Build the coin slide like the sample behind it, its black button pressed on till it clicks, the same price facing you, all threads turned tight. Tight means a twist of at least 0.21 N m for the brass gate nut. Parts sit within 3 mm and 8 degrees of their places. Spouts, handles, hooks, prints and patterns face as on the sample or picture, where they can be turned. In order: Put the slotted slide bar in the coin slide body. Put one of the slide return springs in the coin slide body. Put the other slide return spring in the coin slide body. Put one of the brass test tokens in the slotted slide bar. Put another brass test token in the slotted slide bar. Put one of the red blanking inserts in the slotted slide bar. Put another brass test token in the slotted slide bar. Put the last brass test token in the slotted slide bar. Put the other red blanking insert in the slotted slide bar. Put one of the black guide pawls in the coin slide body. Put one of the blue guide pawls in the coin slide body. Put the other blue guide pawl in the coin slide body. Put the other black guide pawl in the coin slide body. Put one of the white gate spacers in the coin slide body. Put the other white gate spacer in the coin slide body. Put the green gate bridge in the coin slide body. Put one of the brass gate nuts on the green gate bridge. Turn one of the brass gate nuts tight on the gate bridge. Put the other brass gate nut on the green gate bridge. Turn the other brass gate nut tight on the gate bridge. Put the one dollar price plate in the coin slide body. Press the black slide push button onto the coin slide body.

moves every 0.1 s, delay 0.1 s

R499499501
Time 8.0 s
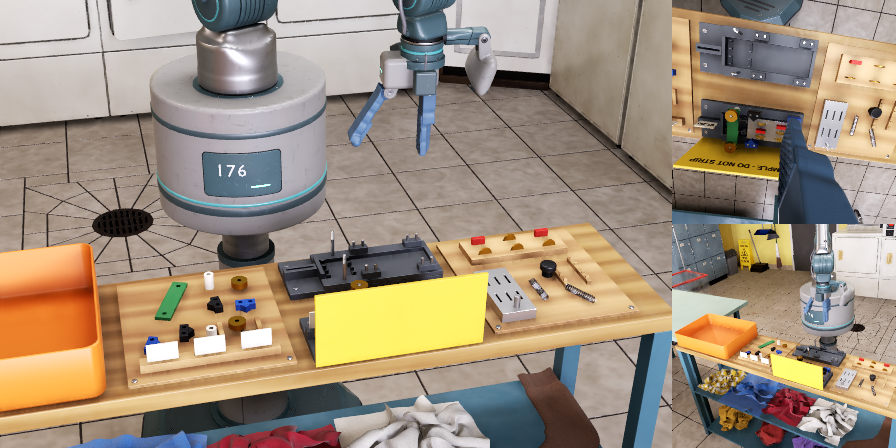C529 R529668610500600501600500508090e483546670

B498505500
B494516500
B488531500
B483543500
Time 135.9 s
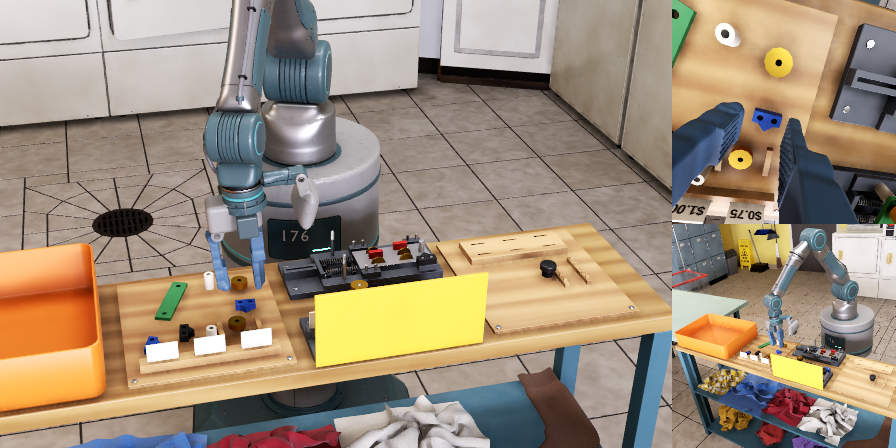C529 R465720596507600502599492515038e471594666

R502517501
R502519501
R502515501
R501511501
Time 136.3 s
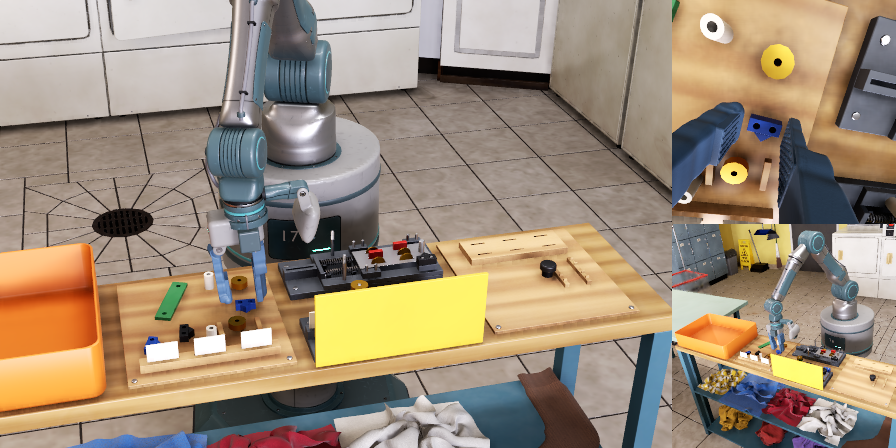C529 R465727596507600502599492515038e471596663

R500508501
hold
hold
R500499501
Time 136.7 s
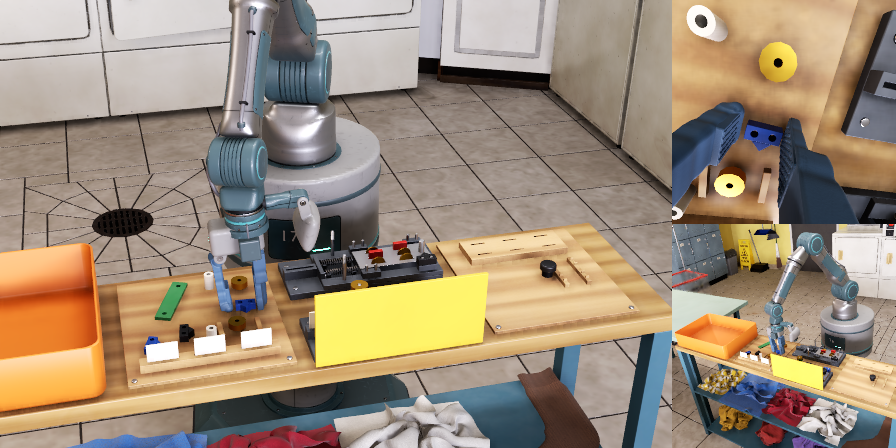C529 R465730597507600502599492515038e471598661

hold
R500499501499501500489
hold
R501499501500500500500
R501499501
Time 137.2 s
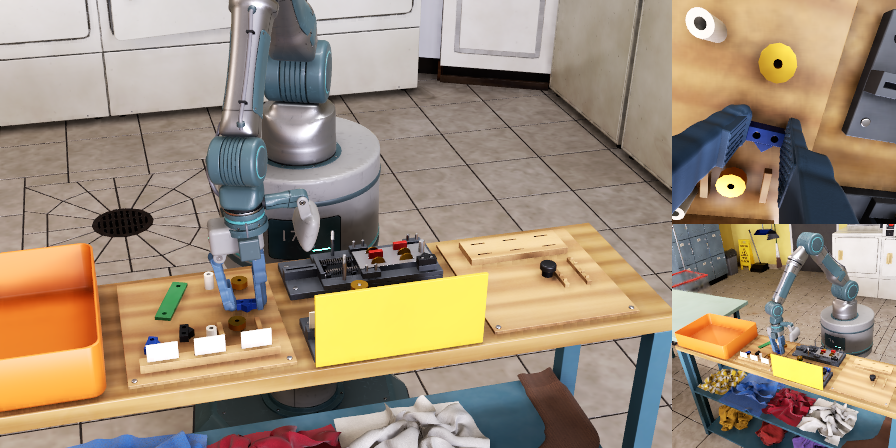C529 R465730597508600501599492514031e471598661

hold
R500499501500500501494
hold
R501499501500500500500
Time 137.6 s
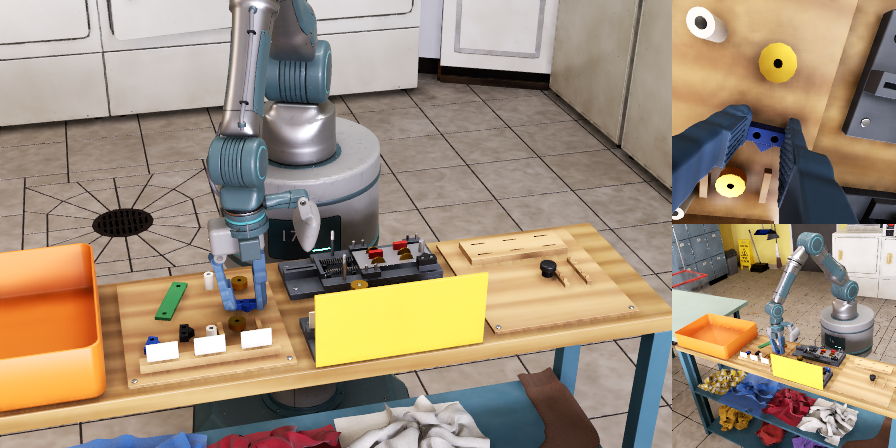C529 R465730597507600502599493514031e471598661

hold
hold
R501490502
R504480503
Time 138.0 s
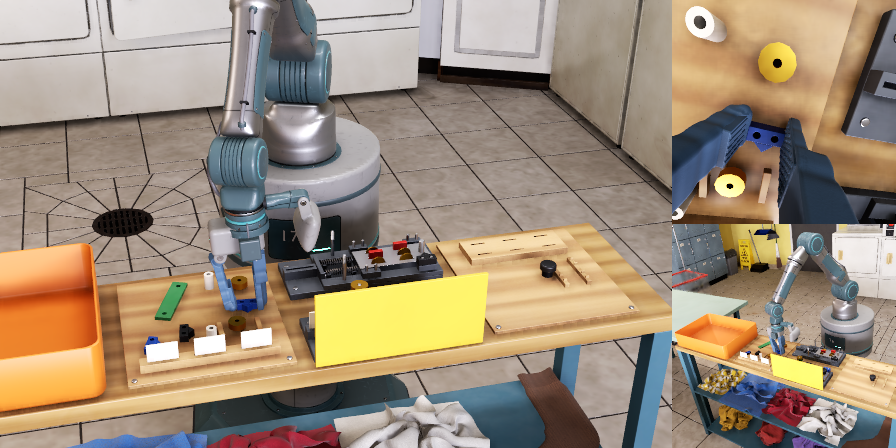C529 R465729597507600502599493514031e471598661

R516471509
R529469517500499500500
R542476524
R549487528500498499500
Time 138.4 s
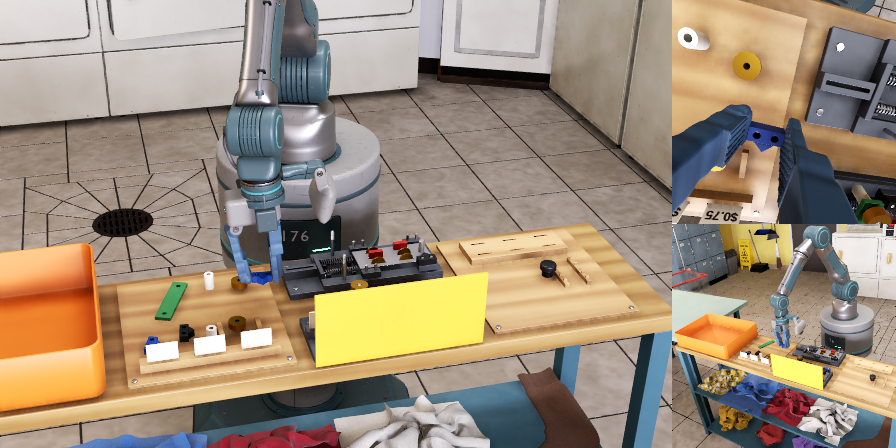C529 R474718602507600501599493515031e475591670

R553495530
R553498531501498499500
R553499531501498499500
R553499530500497499500
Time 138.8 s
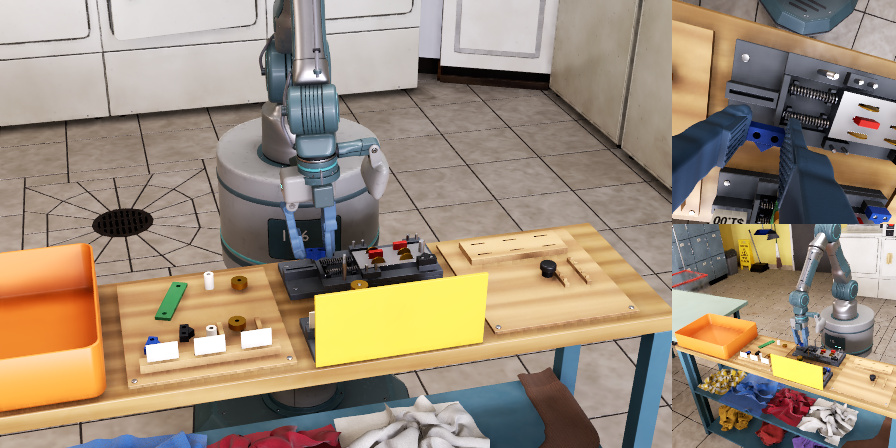C529 R495716616506600502598493518031e484585680

R553499530500497498500
R553500531
R551500530501498499500
R548501528
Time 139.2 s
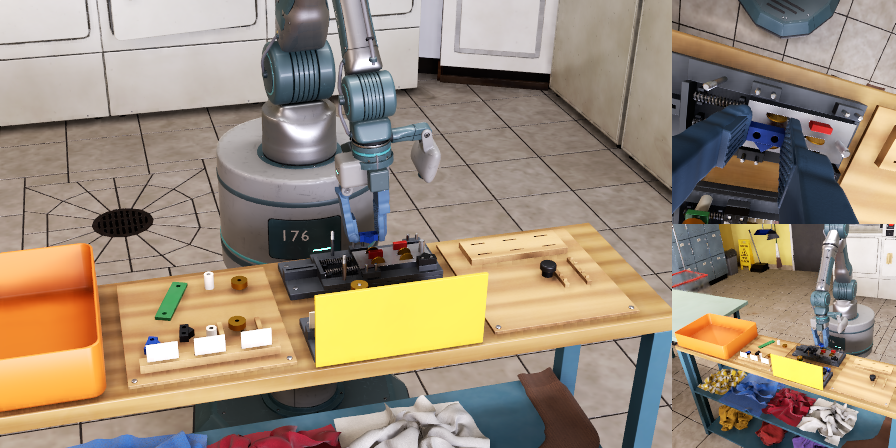C529 R520716631507600502597493521031e494582690

R541503524
R532505519
R520506512500500498500
R510507507
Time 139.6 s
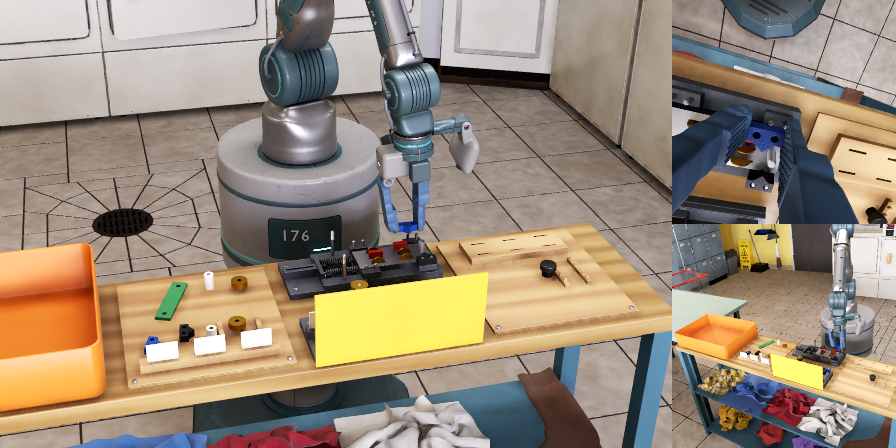C529 R533718639507600502597493522031e498582692

R503504503
hold
R499499501
hold
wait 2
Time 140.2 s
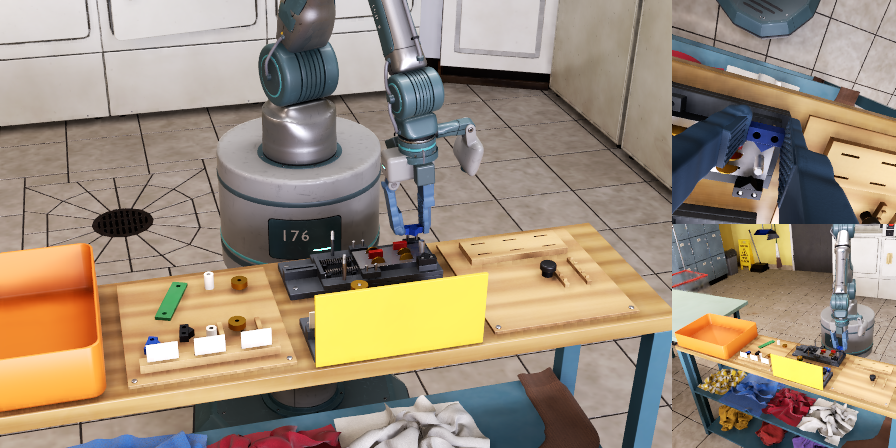C529 R535720640508600502597492522031e500583691

hold
hold
R498499500
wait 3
R500499501
R500501501
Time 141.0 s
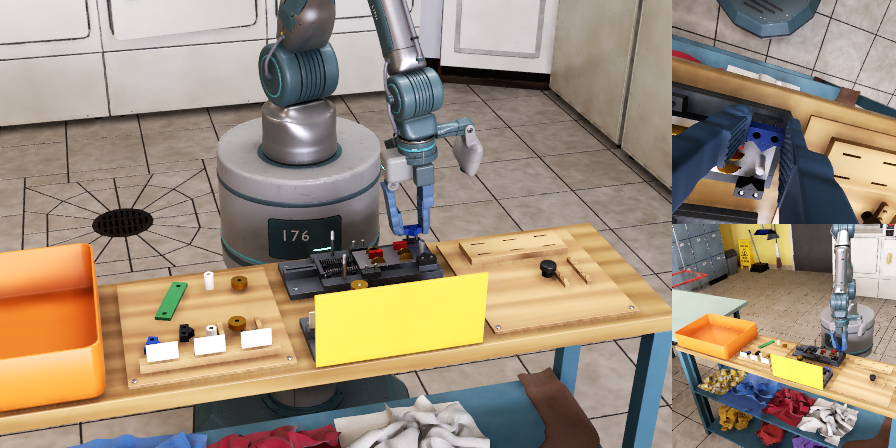C529 R535720640508600502597492522031e500583691

R499503501
R499504501
R499503501
R499503501
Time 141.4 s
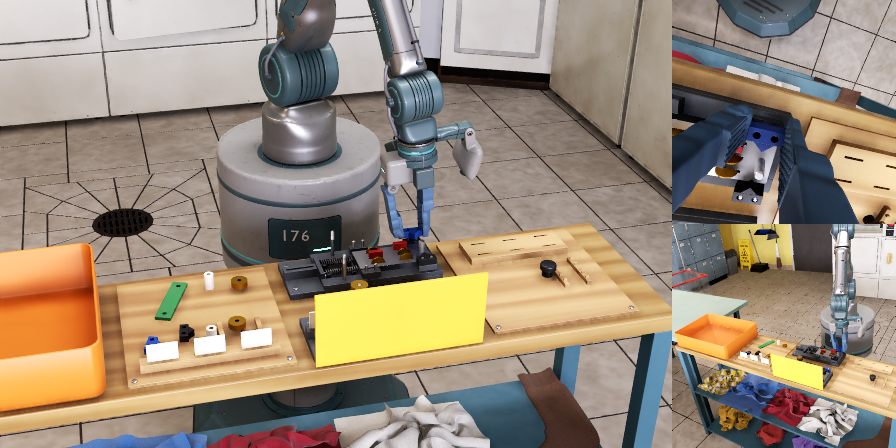C529 R535722640508600502597492522031e500583690

R499503501
R500503501
R500502501
hold
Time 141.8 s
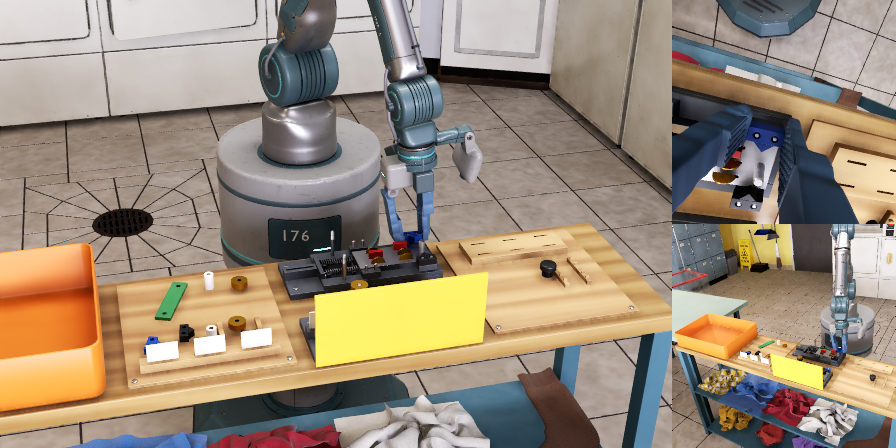C529 R535724640508600502597492522031e501584689

hold
R499499501500500500510
R499499501500500500507
hold
hold
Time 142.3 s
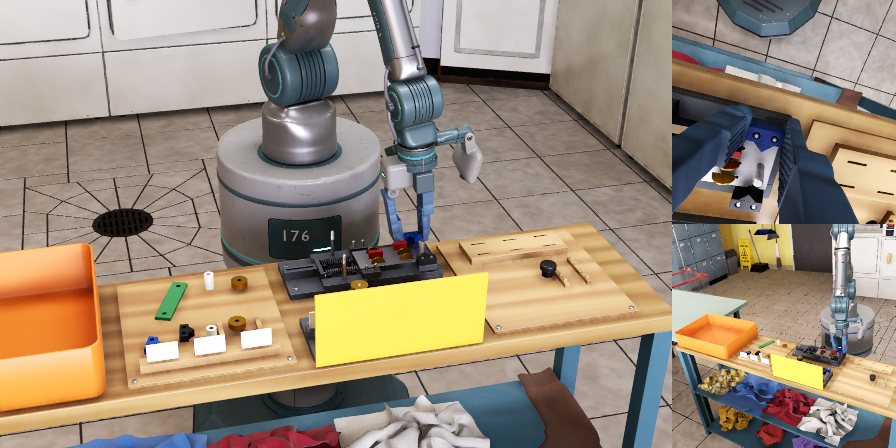C529 R535724640508600502597492522036e501584688

hold
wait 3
R500498500
R500495501
R500487501
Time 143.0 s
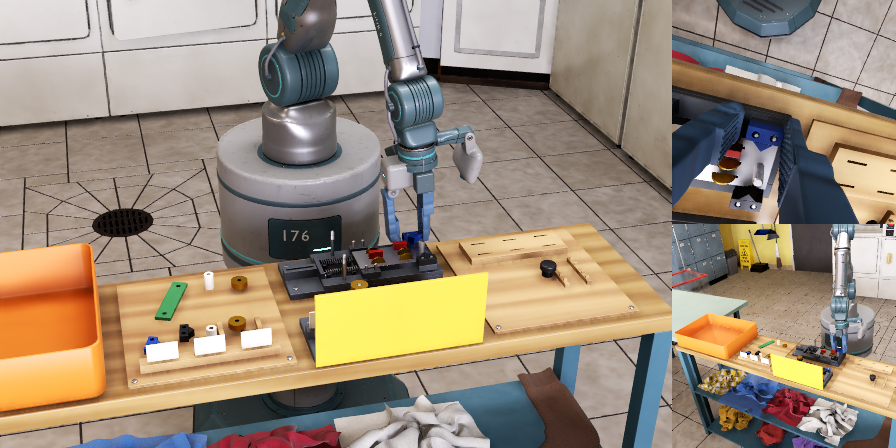C529 R535723640508600502597492522038e501584689

R496479499
R482477490
R465480480
R453488472500501500500
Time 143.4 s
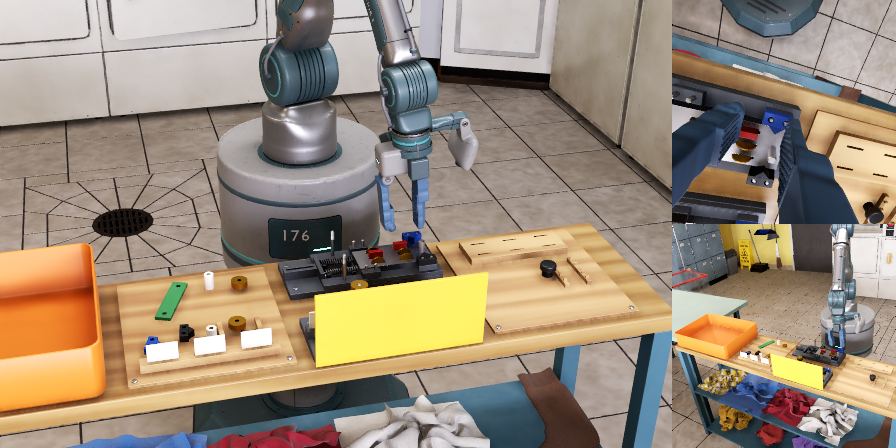C529 R530715637508600502597492522038e497582693

R448494469500503500500
R446498468500504500500
R446499468500505500500
R446500468500506501500
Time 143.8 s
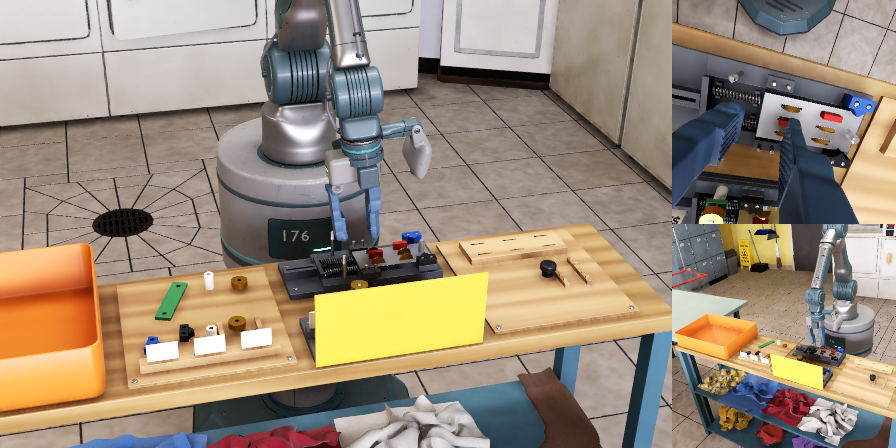C529 R509713623510599502598490518038e489582688

R446500468500506501500
R446499468499506500500
R446499468499507500500
R446500468500507500500
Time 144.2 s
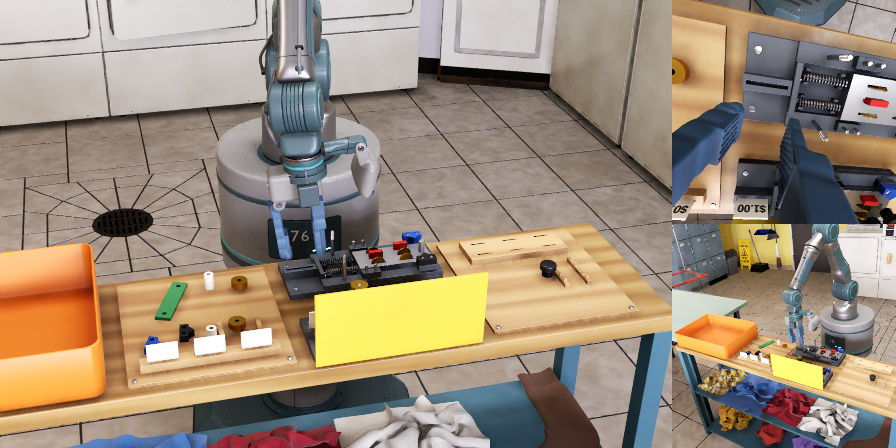C529 R486713608511599502599489509038e481586679

R447500467500507500500
R447500467499507500500
R447500468499506501500
R447500468500506501500
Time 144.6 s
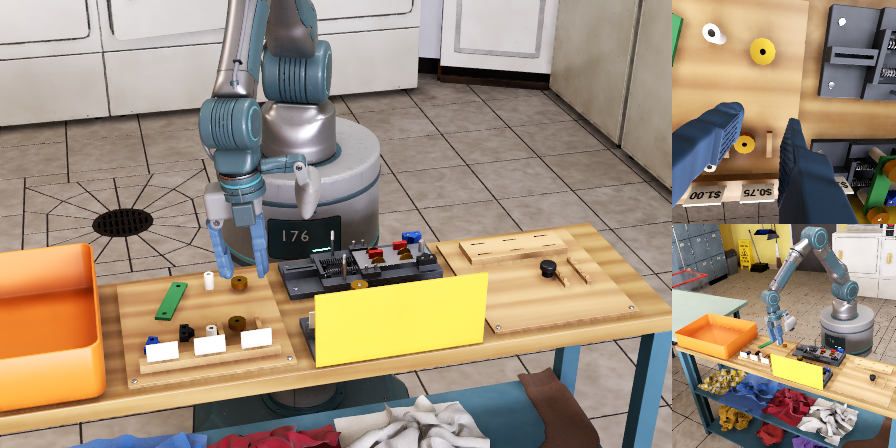C529 R464713592512599501599488499038e471592668

R448500468500505500500
R449502469499504500500
R452504471
R461508476499502501500
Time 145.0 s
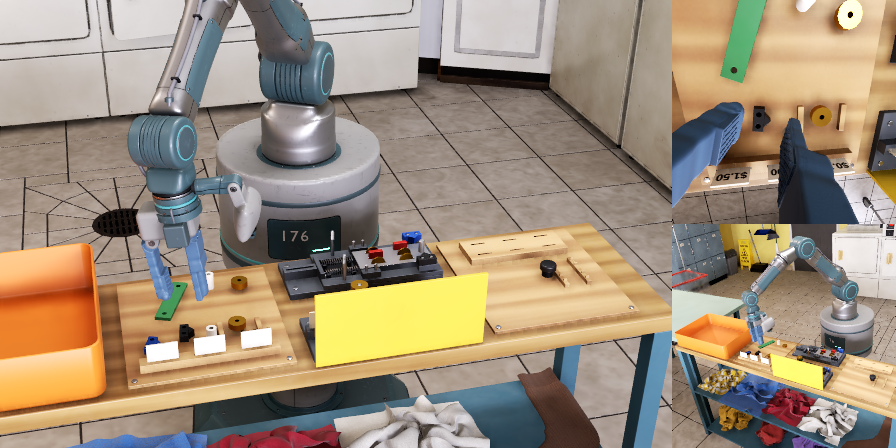C529 R442714577513599500599487492038e460602658

R471511482
R483512490
R493510496
R499505499
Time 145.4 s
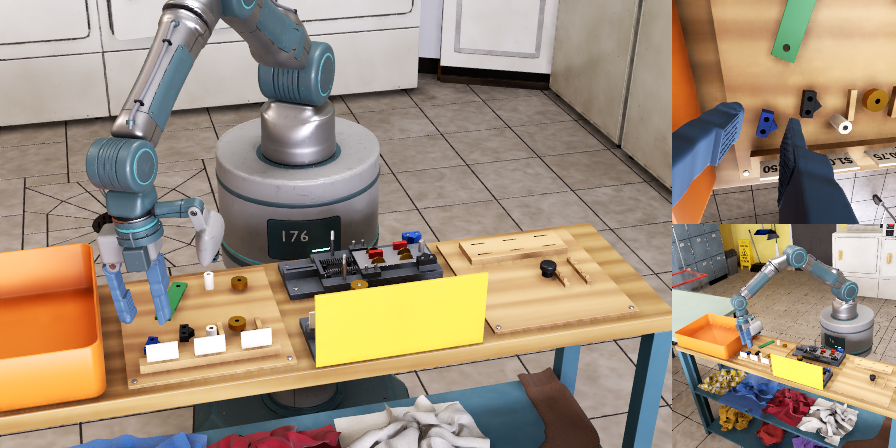C529 R431719570513599500599487491038e453612650

hold
R501499501
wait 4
R502498501
hold
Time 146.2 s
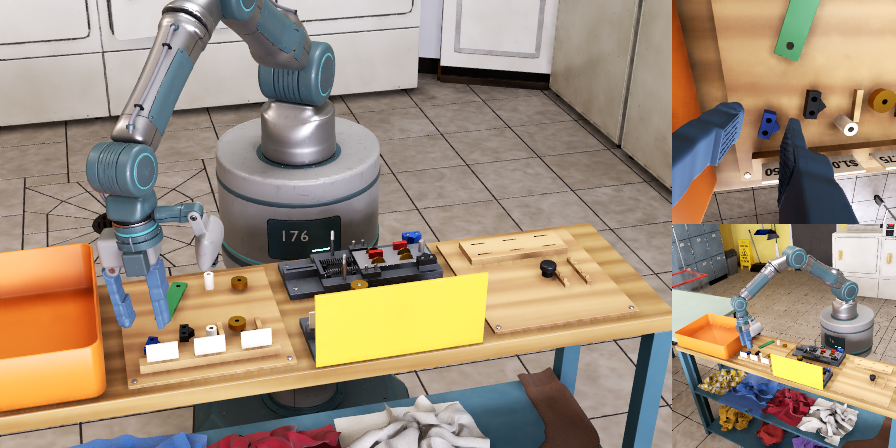C529 R430720570512599499599488491038e453613650

hold
hold
R503507501500500500491
R505516500500501500500
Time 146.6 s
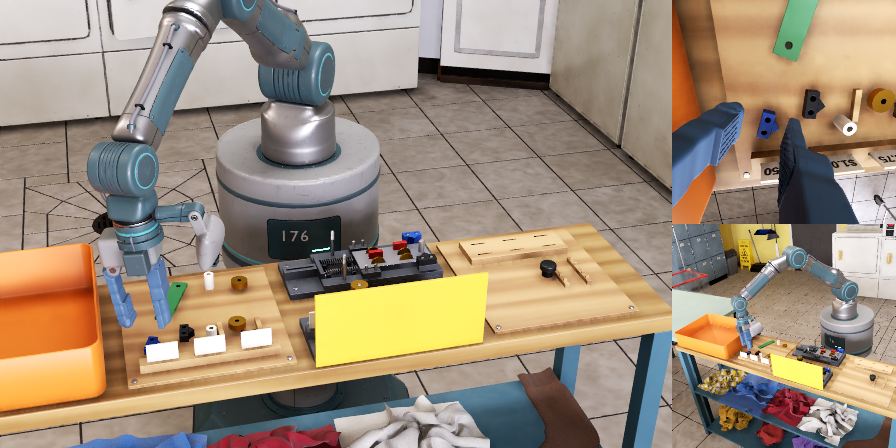C529 R431720570512599499599488491038e453613650

R504519500
R502516501
R501511502
R501507501
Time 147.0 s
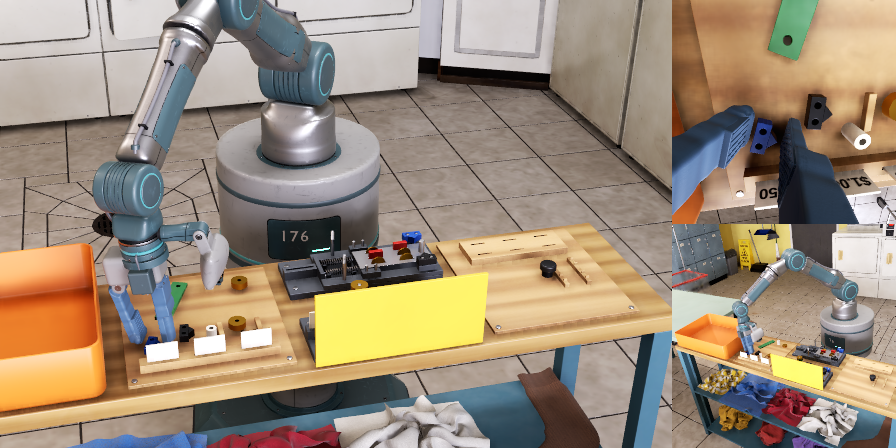C529 R432728570513599499599487490029e453616647

R500503501
hold
hold
R501499501500500500489
hold
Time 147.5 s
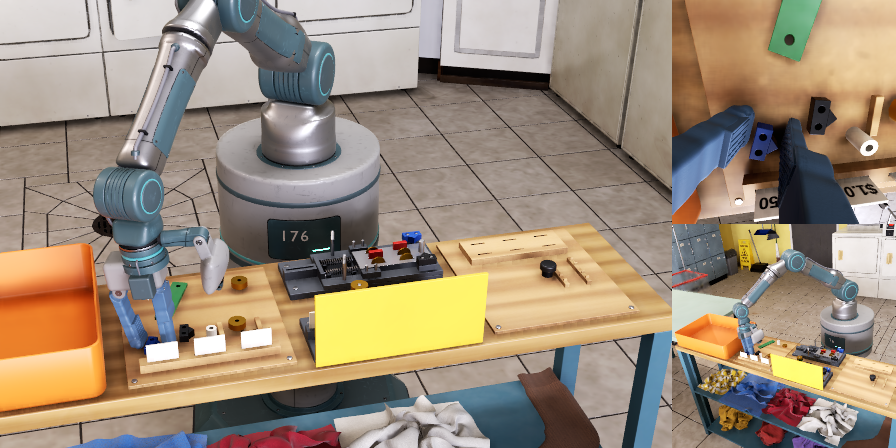C529 R432730570513599499599487490029e452617647

hold
hold
hold
R501499501500500500494
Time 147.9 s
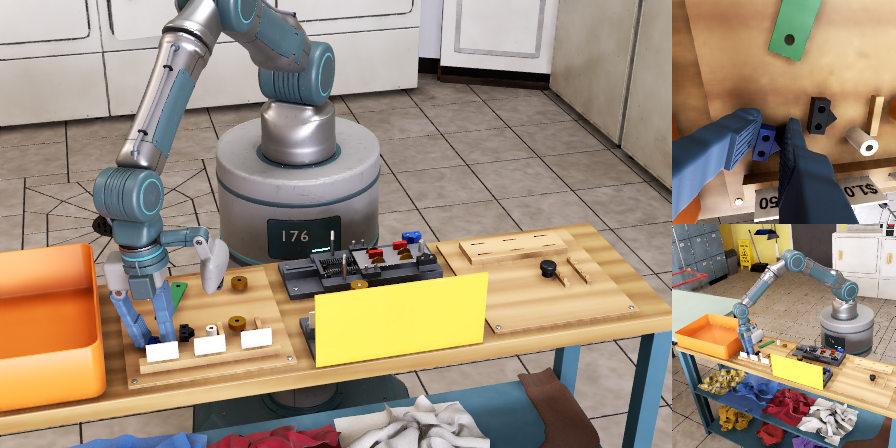C529 R432730570513599499599487490022e452617647

hold
hold
R501488501
R503474502500499500500
R512459507500494500500
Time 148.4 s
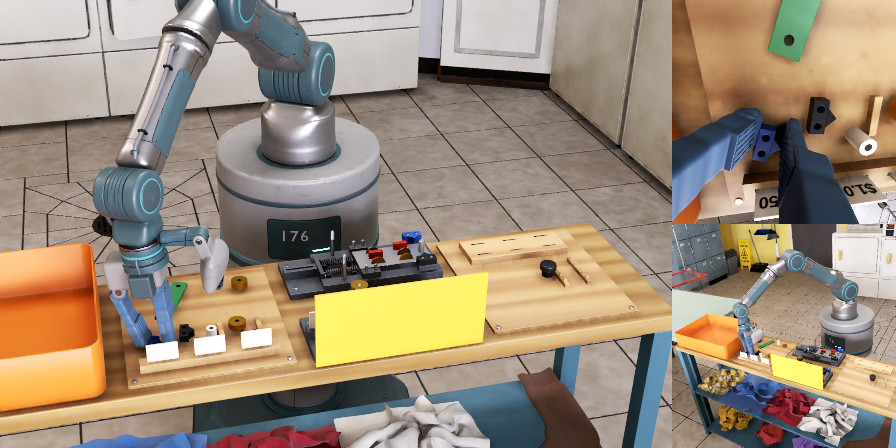C529 R432728570513599499599487490022e452616647

R524453514500487500500
R538461521500476500500
R548476527501466500500
R552489529501460500500
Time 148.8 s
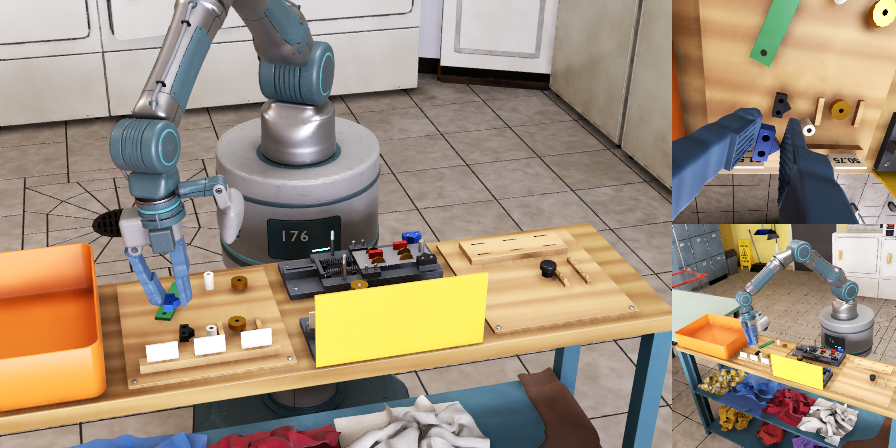C529 R441711575513599501599487510022e459605656

R552496529501456499500
R551499529501454499500
R551499529501454500500
R551499529501455500500
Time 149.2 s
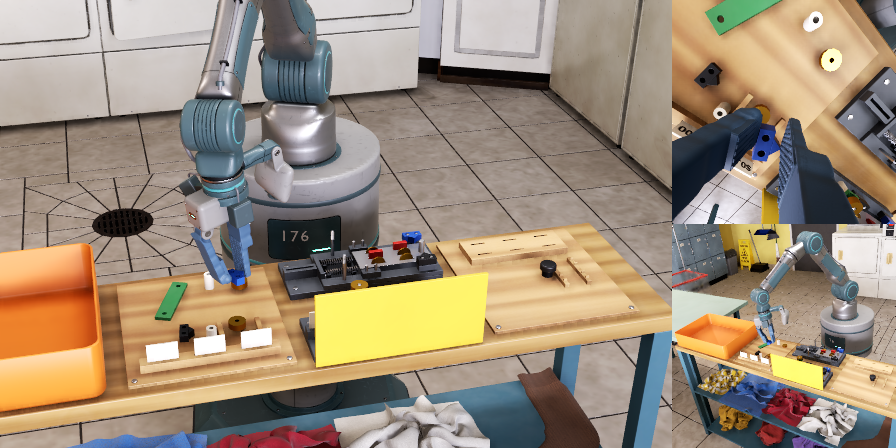C529 R465709590508599510566487574022e473594665

R551499529501455499500
R551499529501457499500
R552499530501460500500
R554501531501468500500
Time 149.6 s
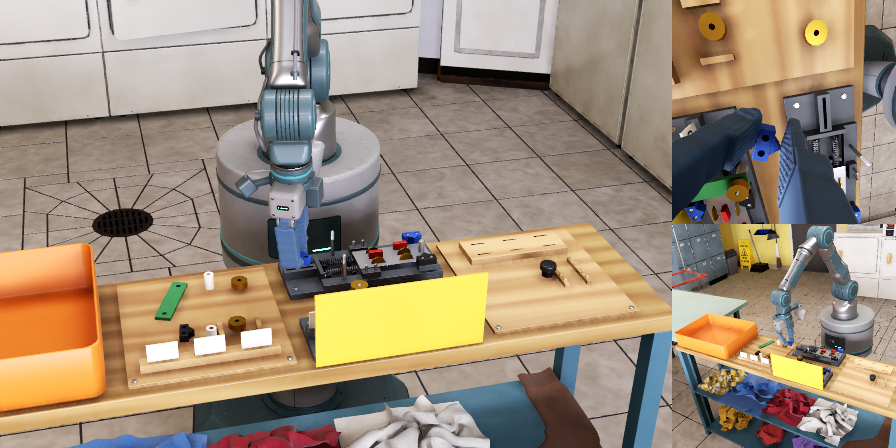C529 R484709602502599513514486598022e482590671

R553505530500477499500
R542515523500487499500
R527523515
R512523507
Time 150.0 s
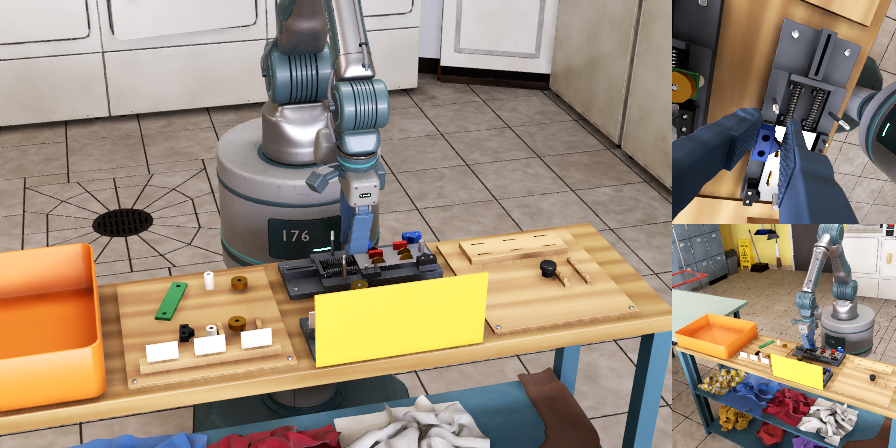C529 R507714615496599513477486596022e493588676

R503516503
R499507501
R499501501
hold
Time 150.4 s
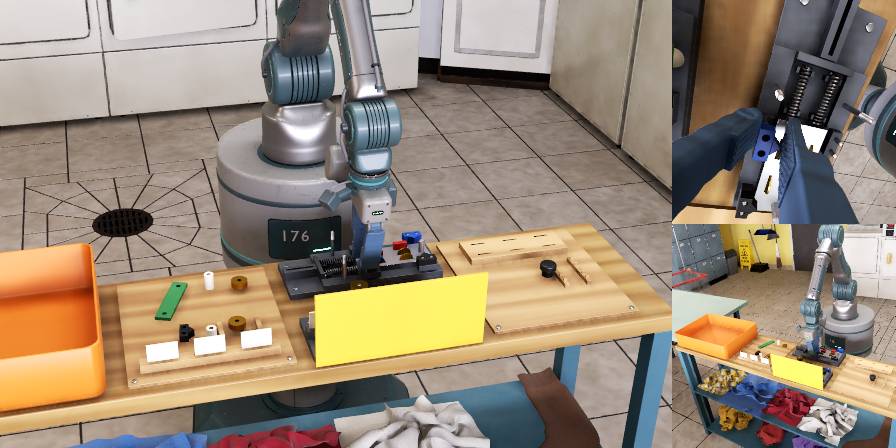C529 R508720616496599514477486596022e494590673

hold
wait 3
R498499500
hold
hold
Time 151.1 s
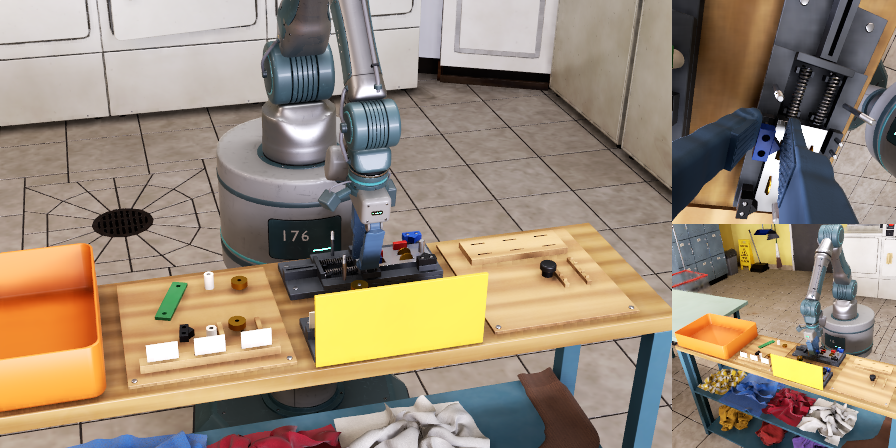C529 R508720616496599514478486596022e494590673

hold
hold
R500501501
R500503501
R499503501
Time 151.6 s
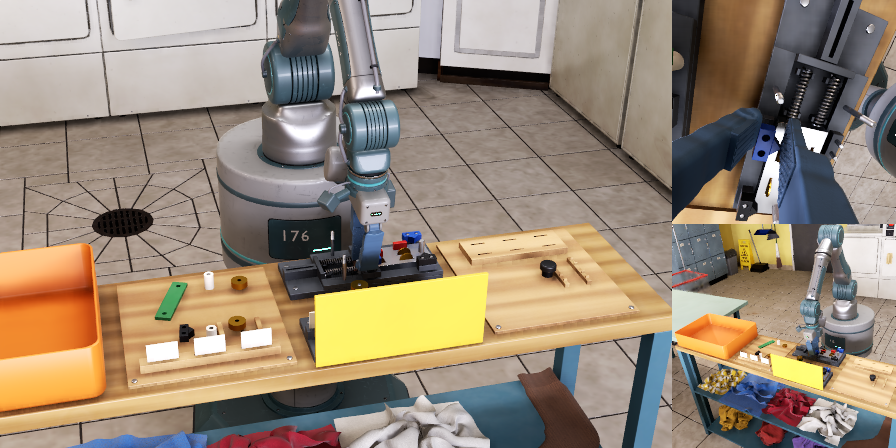C529 R508720616497599514478486596022e494590673

R499503501
R499504501
R500506501
R500504501
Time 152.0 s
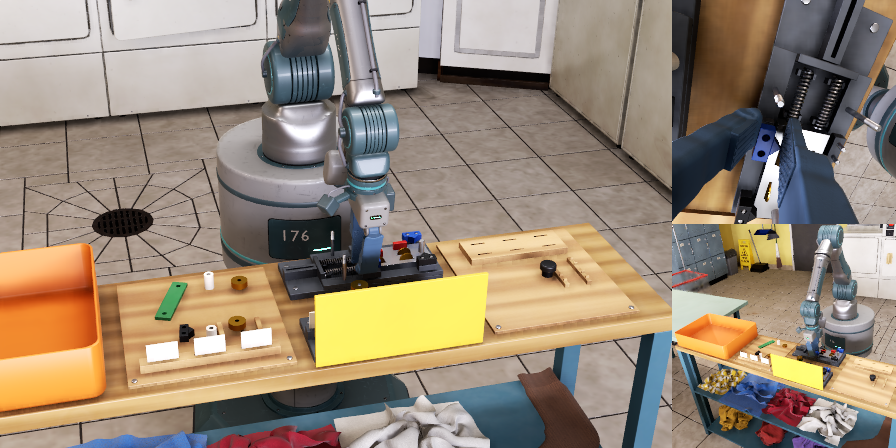C529 R508722616497599514477486596022e494591672

R500503501
hold
hold
hold
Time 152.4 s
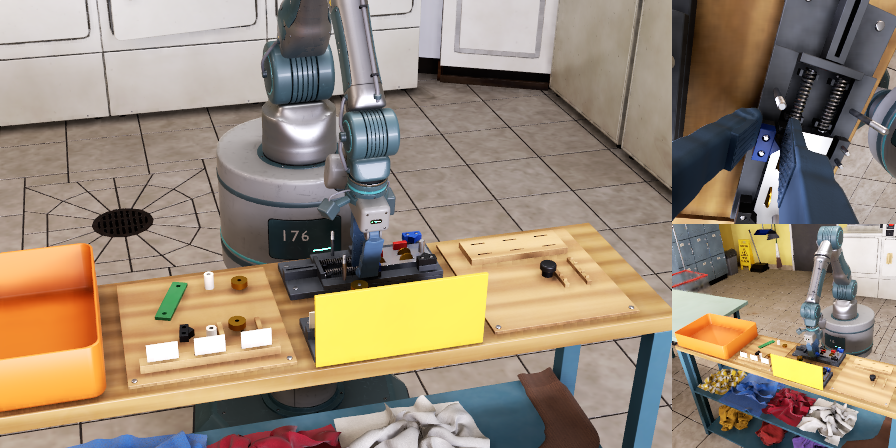C529 R508724616496599514478486596022e494591671

R499499501500500500510
R499499501500500500507
hold
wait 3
R500497501
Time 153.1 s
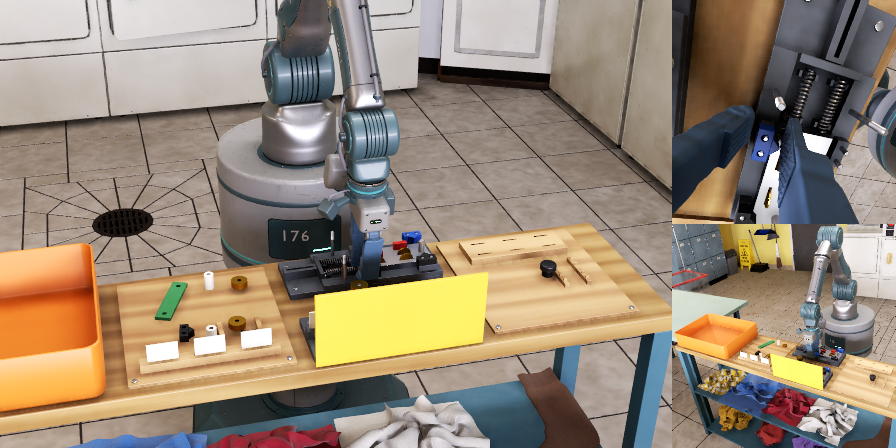C529 R508724616496599514478486596029e494591671

R500495501
R500487501
R498478500
R490469496
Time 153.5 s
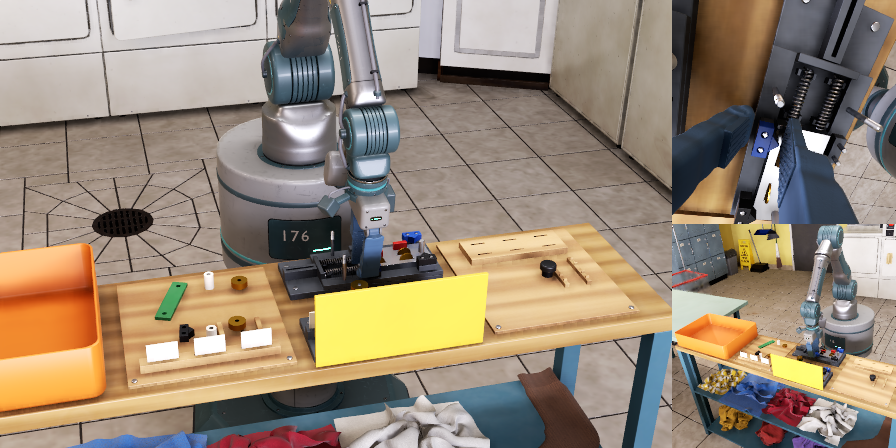C529 R508721616496599514478486596029e494590672

R480466489500502500500
R466475481500510500500
R455488474500520500500
R452497473500530500500
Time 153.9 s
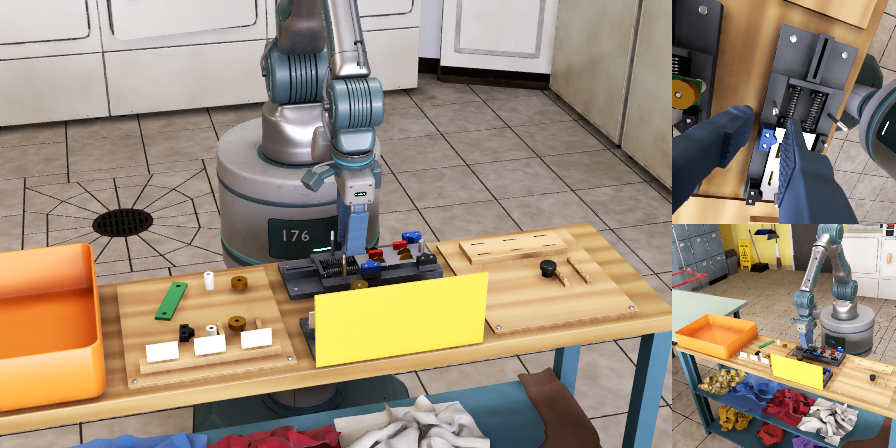C529 R500709611498599513484486598029e489587676

R454499474500537500500
R456499476499541500500
R457499475499543501500
R457499475499543501500
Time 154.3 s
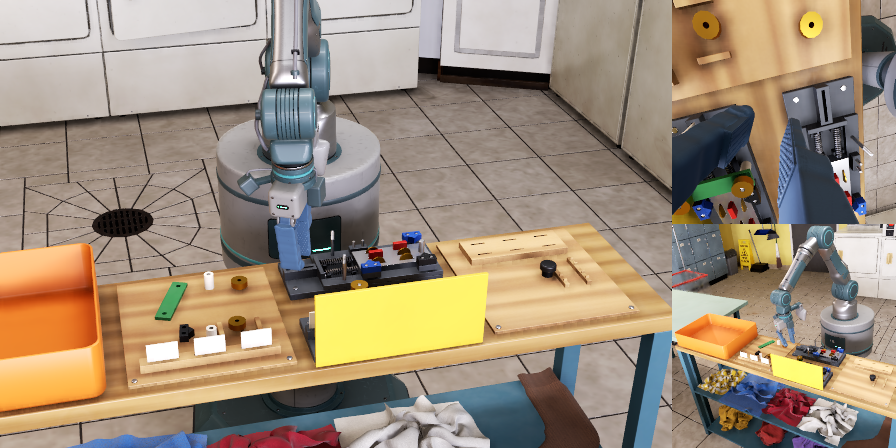C529 R480708599505599513535486593029e479592669

R458500475499542501500
R457499476499542501500
R457500475499541501500
R456505475500535501500
